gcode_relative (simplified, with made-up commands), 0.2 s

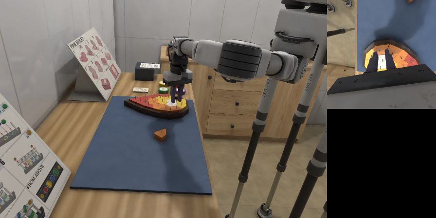R 544 -232 91, -1 0 -100, 100 5 -1, 20. Base. Camera 967 584 531, -36 -80 -47, -92 39 5

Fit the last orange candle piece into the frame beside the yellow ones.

G91 G1 X31.3 Y34.9 Z0.1 A-0.3 B-0.4 C-15.1 S20.2
